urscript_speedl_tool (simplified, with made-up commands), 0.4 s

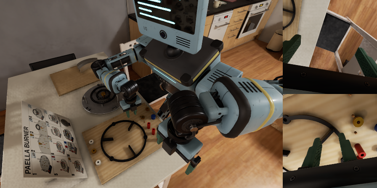R -69 717 569, -1 100 1, 88 0 48, 35. L 93 461 206, 0 100 0, 62 0 -79, 110. Base. Camera 815, -1 70 72, 100 1 0

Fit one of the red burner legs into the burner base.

right: speedl(in_tool([-0.171, 0.143, 0.025, 0.00, 0.00, 0.04]), a=5)
right: rq_move(175)
left: speedl(in_tool([0.000, 0.000, 0.000, 0.00, 0.00, 0.00]), a=5)
left: rq_move(0)
set_base([0.000, 0.000, 0.000])
